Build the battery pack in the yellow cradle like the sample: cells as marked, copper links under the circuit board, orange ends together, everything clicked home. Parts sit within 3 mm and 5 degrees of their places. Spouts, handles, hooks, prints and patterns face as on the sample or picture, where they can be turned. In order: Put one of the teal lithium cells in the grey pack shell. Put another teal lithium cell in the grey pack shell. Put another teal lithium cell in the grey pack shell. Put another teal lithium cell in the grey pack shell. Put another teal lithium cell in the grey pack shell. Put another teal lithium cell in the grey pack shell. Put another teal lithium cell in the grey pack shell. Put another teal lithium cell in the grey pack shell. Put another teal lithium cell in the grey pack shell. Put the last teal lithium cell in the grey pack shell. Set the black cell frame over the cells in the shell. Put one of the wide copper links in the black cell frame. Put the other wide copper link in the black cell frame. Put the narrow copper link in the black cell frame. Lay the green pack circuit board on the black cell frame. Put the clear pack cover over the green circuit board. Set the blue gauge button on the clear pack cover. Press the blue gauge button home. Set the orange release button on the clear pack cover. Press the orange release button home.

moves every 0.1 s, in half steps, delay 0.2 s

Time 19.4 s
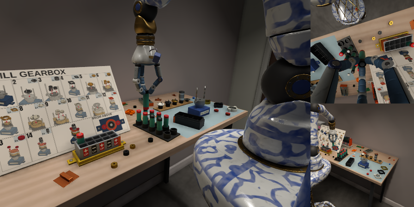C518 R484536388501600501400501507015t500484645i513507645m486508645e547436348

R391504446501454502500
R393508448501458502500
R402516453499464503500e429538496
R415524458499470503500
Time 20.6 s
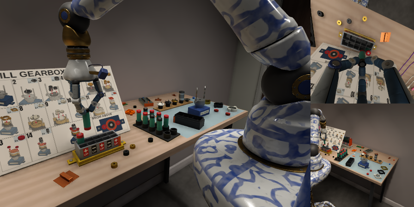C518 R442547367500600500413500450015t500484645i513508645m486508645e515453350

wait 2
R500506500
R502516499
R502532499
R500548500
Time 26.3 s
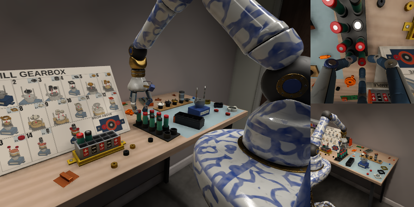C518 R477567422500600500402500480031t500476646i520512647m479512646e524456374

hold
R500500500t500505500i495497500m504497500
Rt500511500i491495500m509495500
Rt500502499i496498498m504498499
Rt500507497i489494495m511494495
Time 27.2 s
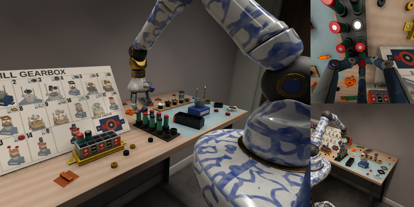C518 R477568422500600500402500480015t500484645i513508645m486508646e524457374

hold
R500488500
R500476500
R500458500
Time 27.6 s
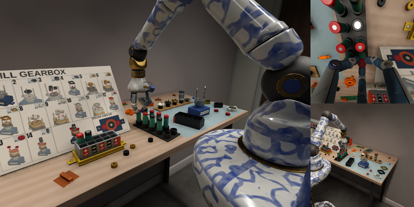C518 R477567422500600500402500480015t500484646i513507646m486508646e524457374

R500444500
R502432499
R500424496
R492426484499496498500
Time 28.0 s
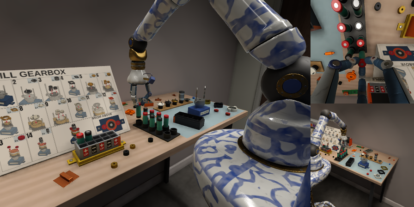C518 R477557422500600500402500480015t500484646i513507646m486508646e526453372

R481436469501494497500
R466450440500490500500
R450460417500484500500
R440472403500482500500
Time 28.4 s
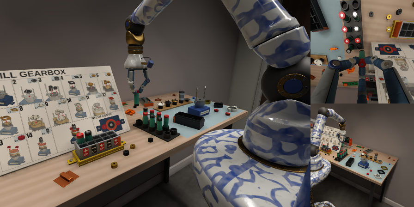C518 R474542417500600500403500477015t500484646i513507646m486508646e530448367

R435482396500480500500e481498458
R434490393500480500500
R436500392500480500500
R443512400498482501500
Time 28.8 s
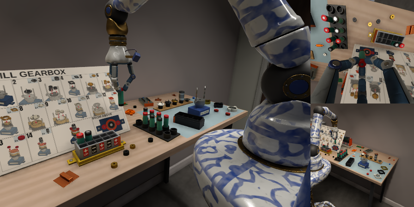C518 R461537396500600501407501463015t500484646i513507646m486508646e528446358

R450520412498486501500
R464532437498490501500
R478542459498492501500
R490536480i481490488m519491489
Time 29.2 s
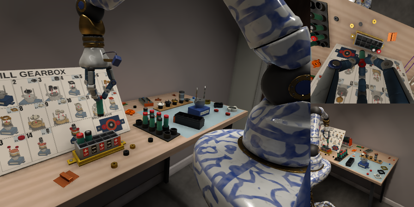C518 R448540375500600501412501452015t500484646i513507646m486508646e522448352

R498524494500498500500
R500512500
hold
hold
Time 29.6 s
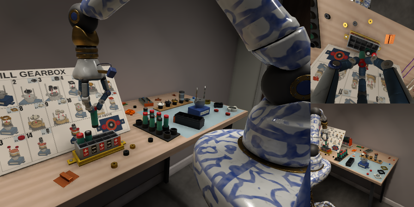C518 R446547371501600500414501450015t500484646i513507646m486508646e519451351

hold
hold
R502508499501500502500
R504518499
R502532499
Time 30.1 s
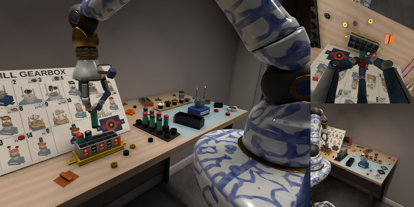C518 R446548371500600500414500450015t500484646i513507646m486508646e518451351

R500546500
R500554500
R500552500
R502544499
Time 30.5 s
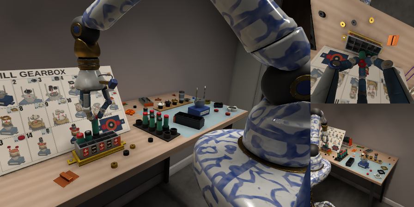C518 R447556371500600501414500450015t500484646i513507646m486508646e517453352

R500536500
R500524500
R501514502
hold
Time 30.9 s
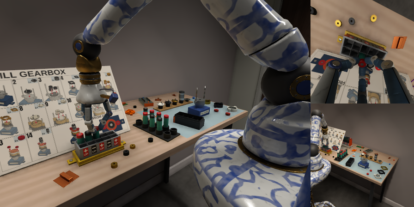C518 R447565371500600501414500450015t500484646i513507646m486508646e513456353

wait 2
Rt500507497i489495495m510495495
R500498500t500499500i499500500m501500500
Ri501500500m499500500
Rt500499500i501501500m499501500
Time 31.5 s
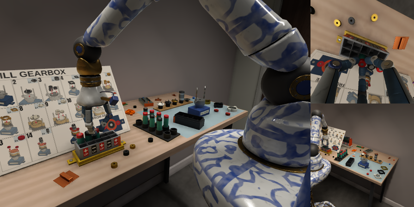C518 R447566371500600501414500450016t500484646i513508646m486508646e512457353

R500498500t500499499i501501499m499501499
Rt500498499i502501499m498501499
Rt500495500i505503500m496502500
Rt500495501m496502501
R502498499m497502501
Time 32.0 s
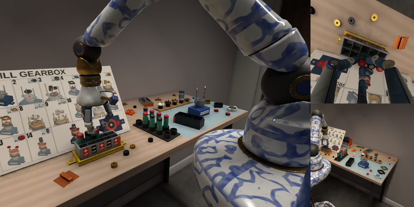C518 R447566371500600501414500450022t500481645i516509646m483509646e512457353

R502490499
R500478500
R503462501i501500500
R507450508500502500500
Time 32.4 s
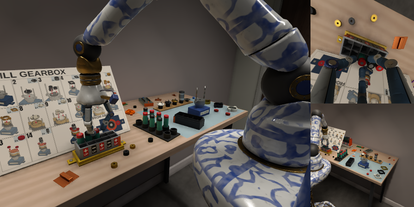C518 R447565371500600501414500450030t500477646i520512646m480511646e513456353

R518446523500506500500
R531448541500508500500
R548456563498510501500
R560466582498512501500
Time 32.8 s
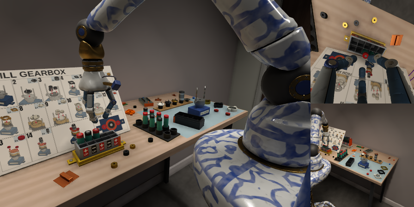C518 R449554375499600501412500452031t500477646i521512646m480512646e518452353

R566476592499514498500
R567482594499516498500e527488519
R565488599499518498500
R561494601502518499500
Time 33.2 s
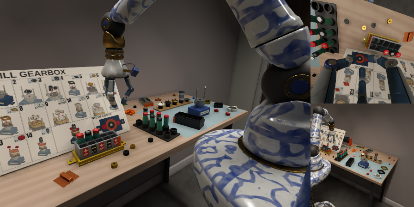C518 R463547392499600500408499461031t500477646i521512646m480512646e527447357

R558500602502516499500
R554506599499514498500
R547518591499512498500
R539528577500510500500
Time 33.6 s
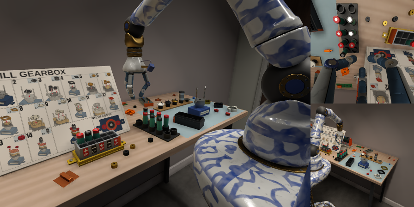C518 R476546414499600500404499473031t500477646i521512646m480512646e531447364

R528538554502508499500
R516540530502506499500
R506532515
R501522504
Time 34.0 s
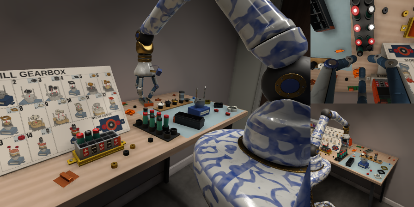C518 R484553429500600499402500480031t500477646i521512646m480512646e530451373

hold
R499502498
hold
hold
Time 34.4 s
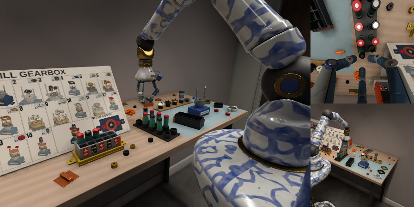C518 R485557430500600500402500480031t500477646i521512646m480512646e529453375

R500506500
R500514500
R500526500
R500534500
R500532500
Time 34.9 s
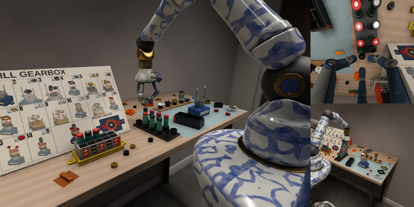C518 R485560430500600500402500480031t500477646i521512646m480512646e529454375

R500528500
R500520500501500502500
R500512500
hold
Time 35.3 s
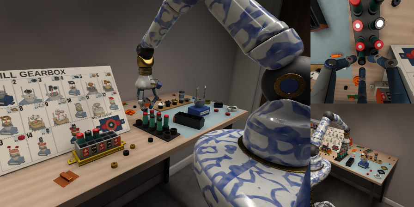C518 R485566430500600500402500480031t500477646i521512646m480512646e527456377

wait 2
Rt500505500i496498500m505497500
Rt500510500i491495500m509495500
Rt500502500i496498499m504498499
Rt500507497i489494495m510494495
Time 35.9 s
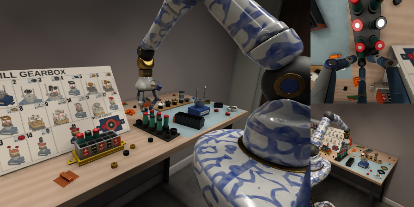C518 R485567430499600500402499480029t500478646i520511646m480511647e527457378

Rt500513493i483491490m517490490
Rt500516492i481489488m520489488
Rt500515493i482490489
Rm518490489
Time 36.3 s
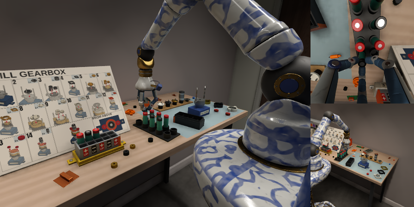C518 R485567430499600500402499480016t500484645i514508645m486507645e527457378

hold
hold
R500490500
R500478500
R500464500
